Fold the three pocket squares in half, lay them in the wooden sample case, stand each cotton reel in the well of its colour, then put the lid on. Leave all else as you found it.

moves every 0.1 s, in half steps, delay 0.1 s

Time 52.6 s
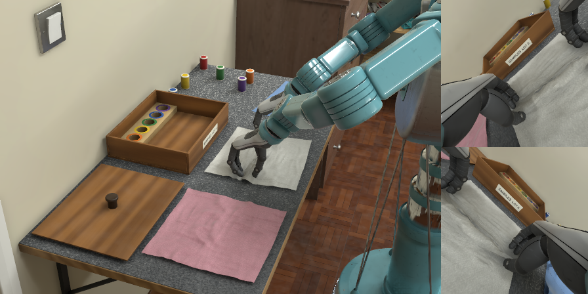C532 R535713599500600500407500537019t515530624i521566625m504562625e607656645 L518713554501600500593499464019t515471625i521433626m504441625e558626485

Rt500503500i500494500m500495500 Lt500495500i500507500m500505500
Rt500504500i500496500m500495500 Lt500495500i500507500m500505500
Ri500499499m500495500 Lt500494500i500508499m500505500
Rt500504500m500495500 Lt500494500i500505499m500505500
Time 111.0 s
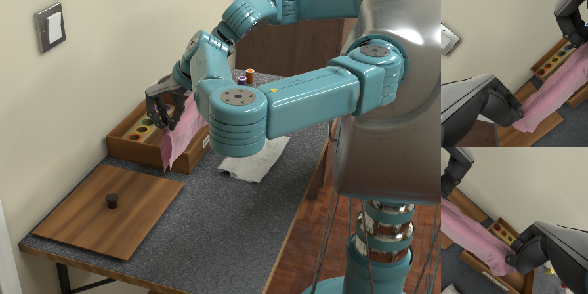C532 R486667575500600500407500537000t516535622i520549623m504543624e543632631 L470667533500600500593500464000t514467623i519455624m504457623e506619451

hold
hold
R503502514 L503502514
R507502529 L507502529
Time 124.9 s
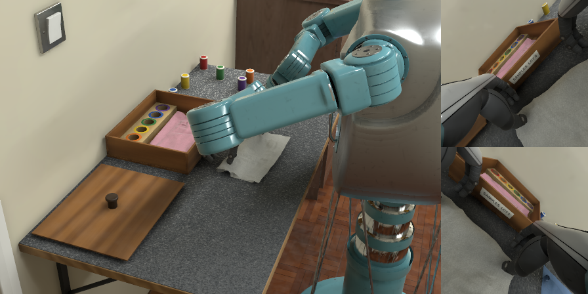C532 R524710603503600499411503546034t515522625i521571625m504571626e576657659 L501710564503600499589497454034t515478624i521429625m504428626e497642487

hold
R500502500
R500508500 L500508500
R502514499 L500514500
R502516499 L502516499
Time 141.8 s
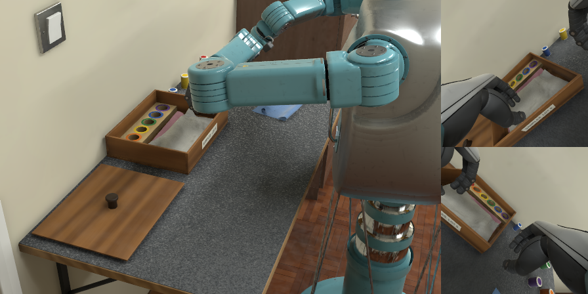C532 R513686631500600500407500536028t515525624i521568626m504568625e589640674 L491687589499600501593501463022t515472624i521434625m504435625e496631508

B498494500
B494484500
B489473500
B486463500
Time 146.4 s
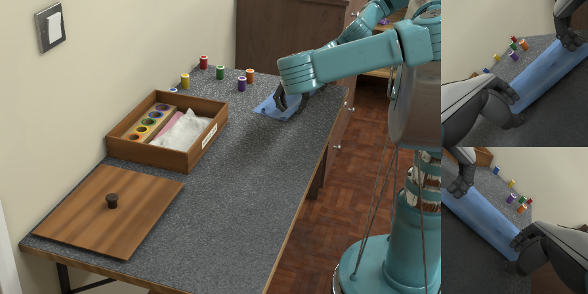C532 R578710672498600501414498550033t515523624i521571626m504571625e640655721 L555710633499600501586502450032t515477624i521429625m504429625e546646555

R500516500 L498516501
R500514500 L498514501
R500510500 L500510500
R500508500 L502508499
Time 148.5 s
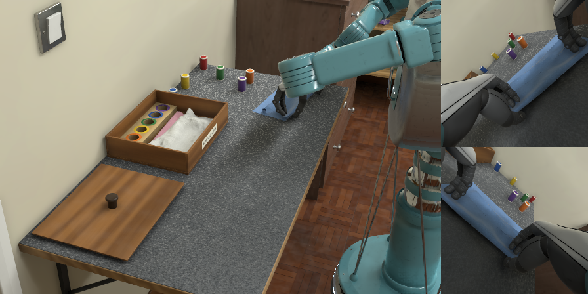C532 R577713672500600500414500550015t515532625i521563626m505562625e640656720 L554713633500600500586500450018t515470624i521436626m504438625e547647555

R497504503t500505500i500492499m500495500 Lt500496500i500506500m500505500
Rt500505500i500492499m500495500 L498504501t500496500i500507499m500505500
R498504501t500505500i500492499m500495500 L498504501t500496500i500508499m500505500
R498504501t500506500i500494500m500495500 L498504501t500496500i500507499m500505500
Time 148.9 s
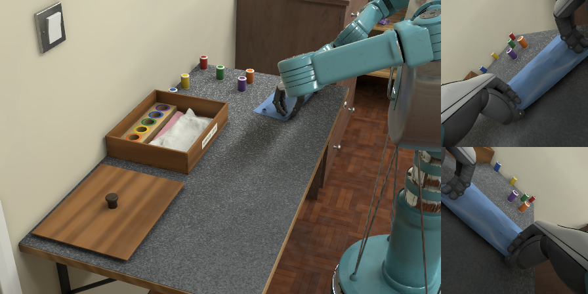C532 R576713673500600500414500550004t516537625i521556626m505556625e639656720 L553713634500600500586500450008t515466624i521442626m504443625e547647555

R498502501t500506500i500494500m500495500 Lt500496500i500506500m500505500
Rt500507500i500493499m500495500 L500504500t500495500i500506500m500505500
R500504500t500507499i500493498m500495500 Lt500495500i500506500m500505500
Rt500505499m500495500 Lt499495500i500507499m500505500
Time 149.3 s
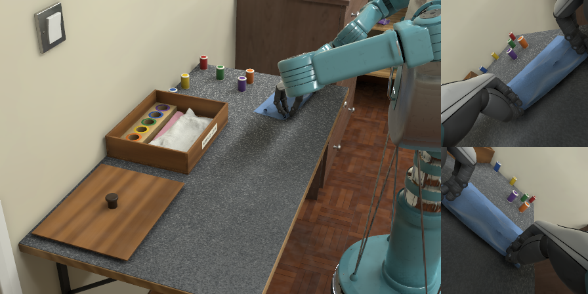C532 R576713673500600499414500550000t515540626i522551626m505551626e639656720 L553713634500600500586500450000t516462625i521447626m504449626e547647555

Rt500509497i499494498m500498499 Lt499493500i500506498m500505500
Rt501517494i498490496m500496497 Lt500494499i499504499m500501499
Rt502525491i498486494m500495496 Lt501489496i499508497m500503498
Ri498485494m500494497 Lt502482493i498513495m501506497
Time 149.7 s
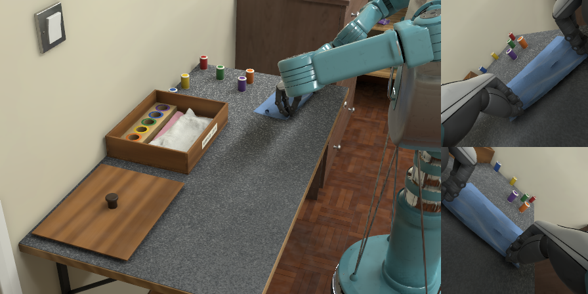C532 R576713673500600499414500550000t515542625i525549625m504549624e639656720 L553713634501600500586499449000t515462626i522450626m504451625e547647555

Lt502477490i498515493m501507496
Ri494489495 L499506498t502476491
hold
Ri497490495
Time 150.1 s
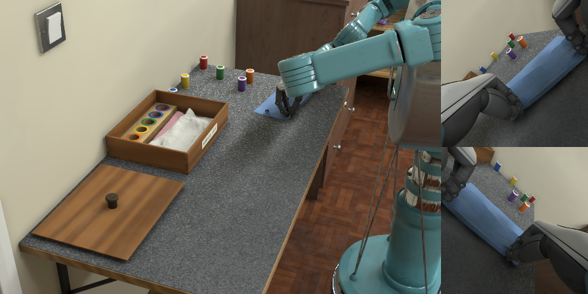C532 R576713673500600499414500550000t513543625i520547624m504549625e639656720 L553713634501600500586499449000t514461625i521450626m504452625e547647555

R501504502
hold
Ri501489495
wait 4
R500500500 L497500499
R500496500 L497496499
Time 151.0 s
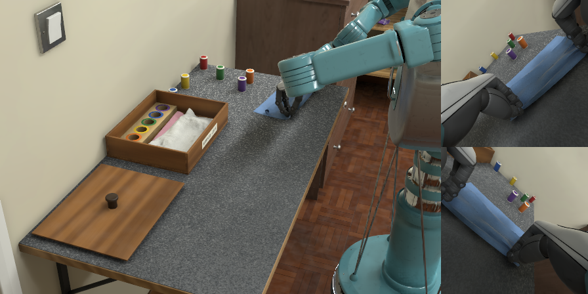C532 R576713673500600500414500550000t510542625i518545623m503550626e639656720 L553713634501600500586499449000t514461625i521449626m504452625e547647555

R500490500 L497490499
R501486502 L498486501m500505498
R501484502 L498484501
R500484500 L498482501
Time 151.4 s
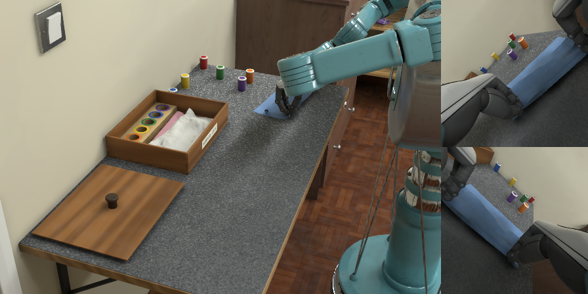C532 R576710673500600499414501550000t510542625i518545623m503550626e639655721 L553711634501600500586499449000t514461625i521450625m504453624e546646555

R498484501 L498482501
R498484501502502499500 L498484501499500503500
R498486501 L500488500
R500490500 L500490500
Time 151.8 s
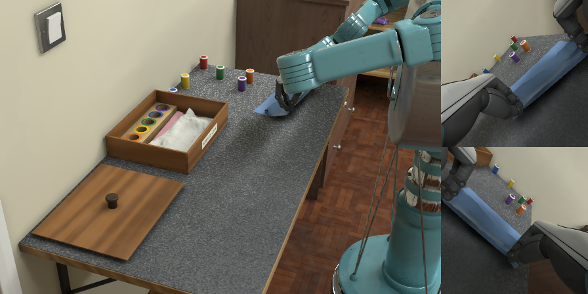C532 R575707673501600500414500551000t510542625i518545623m503550626e638654721 L552707634500600499586500449000t513460625i521451625m504453625e546644556

hold
R500498500
hold
hold
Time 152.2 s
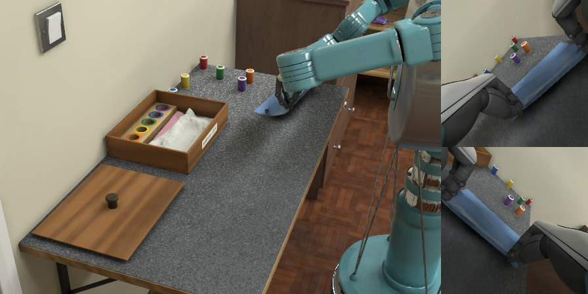C532 R575706673501600500414500551000t510542625i518545623m503550626e638654721 L552707634500600499586500449000t513460625i521452625m504451625e546644556

hold
R497492503 L496490501
R491482506500498500500 L491480506
R486476508 L488474507502498499500
R484474508500498500500 L486474508e494478502
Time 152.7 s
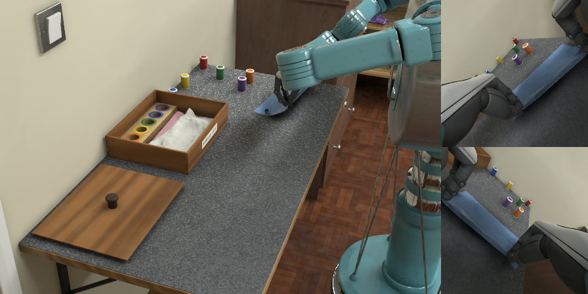C532 R574703674501600500414500550000t510542625i518545623m503550626e637652722 L551703635500600500587500450000t513460625i521452625m504451625e545642556

R484470508 L485470506
R484468508500498500500 L485466506500498500500
R481464507500496500500 L485466506
R481464505 L485464506500498500500
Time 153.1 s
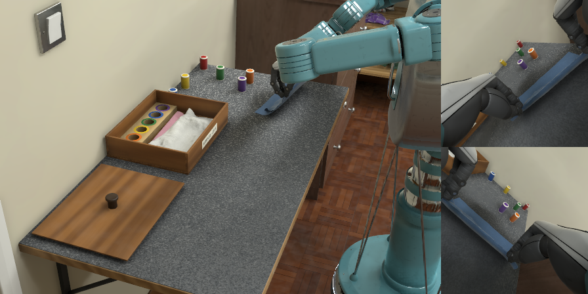C532 R569695676500600500413500549000t510542625i518545623m503550626e636649723 L547695637500600500587500451000t513460625i521452625m504451626e544637556

R481462505500496500500e487476505 L484462504500496500500
R481460505e485474506 L486460501500496500500
R478458504500496500500 L487458499500496500500
R477458501500496500500 L486458497500496500500
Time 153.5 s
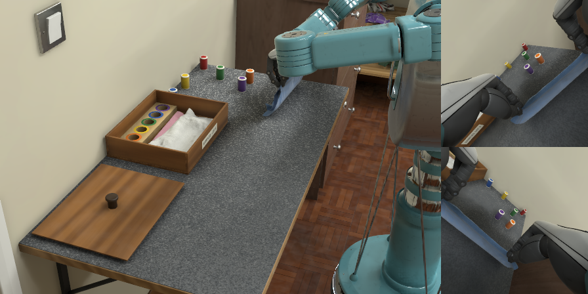C532 R566688677501600500411501547000t510542625i518545623m503550626e633644723 L545688637500600500588500453000t513460625i521452625m504451626e543633556

R475456497501494502500 L484456493500494500500
R474458495500494500500 L485456489500494500500e494470491
R475460491500494500500 L484456487500494500500
R476460488500494500500 L483460483500494500500
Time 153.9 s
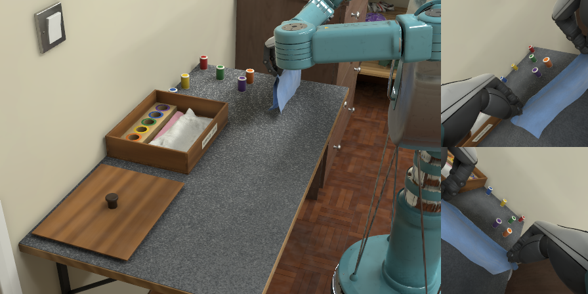C532 R560679676500600500410500543000t510542625i518545623m503550626e628641723 L541678635500600500590500457000t513460625i521452625m504451626e542627554

R479464485500494500500 L484466481500494500500
R482468481500496500500 L483468479
R482472477500496500500 L484472476498496501500
R483474474 L485476474
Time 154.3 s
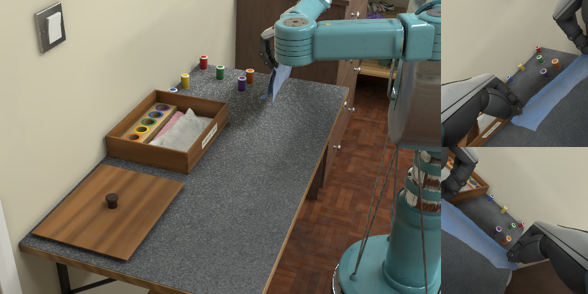C532 R556672672500600500408500539000t509542625i518545623m504550626e622638720 L538671630500600500592500460000t513460625i521452625m504451626e541624549

R481478473500498500500 L485478474500498500500
R480480471 L485480472500498500500
R482484471500498500500m501493496e473488485 L486484471500496500500
R483486474t506501499i503506502m501500499 L487486473
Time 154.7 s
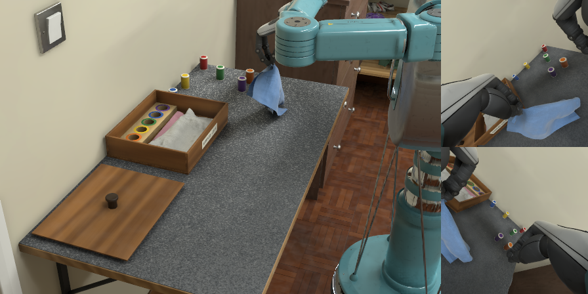C532 R552667666501600500408500538000t509542625i518545623m503551626e615636716 L535667624500600500593500462000t513460625i521452625m504451626e541622543

R484488476500498500500 L488488475
R486490480 L491492478
R493494488t505512496i500495498m500495498 L495496487
R499498496t504510497i500496498m500496498
